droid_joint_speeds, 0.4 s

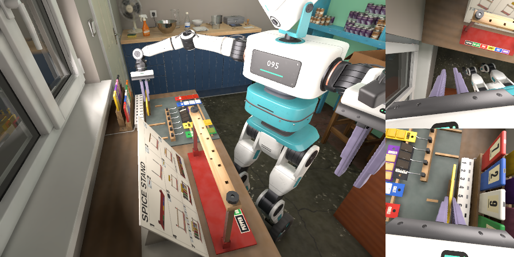R joints 102 78 -125 46 131 -80 75, 400 -636 72, 16 34 -93, 90 -43 0, 11. L joints 125 63 -95 90 106 -115 -154, 425 388 342, 1 1 -100, -7 -100 -1, 24. Torso joints 352. Base. Camera 826 418 664, -47 -65 -60, -80 60 -3

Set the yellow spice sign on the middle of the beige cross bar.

[0.06, 0.02, 0.01, 0.02, -0.06, -0.04, 0.03, 1.00, 0.00, 0.00, 0.00, 0.00, 0.00, 0.00, 0.00, 0.81, 0.000, 0.000, 0.000, 0.000]
